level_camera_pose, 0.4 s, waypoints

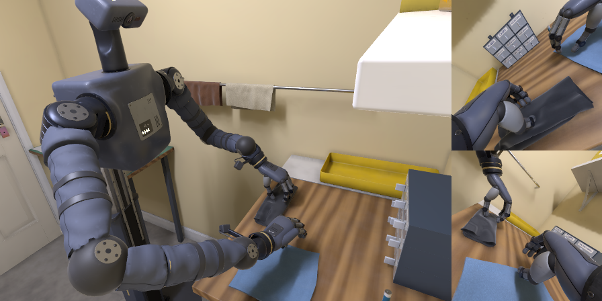R 137 592 600, 43 82 38, 61 -57 54, 29, tips 14 25 124, 21 69 125, 4 69 125, -13 70 122, -27 71 110. L 144 596 799, 12 99 -7, -86 14 50, 29, tips 15 -26 124, 21 -71 125, 4 -70 125, -13 -69 122, -27 -71 110. Base. Camera 768, -4 44 90, 100 8 0
R534648400543582538561443554029t500500500i500500500m500500500r500500500l500500500 L536649450512599493414514550029t500500500i500500500m500500500r500500500l500500500 B500500500

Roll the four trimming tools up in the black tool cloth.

R535648400543582538561443554029i500499500 L535649450513599493415515550019t500495501i500507501m500507501r500507500l500507500
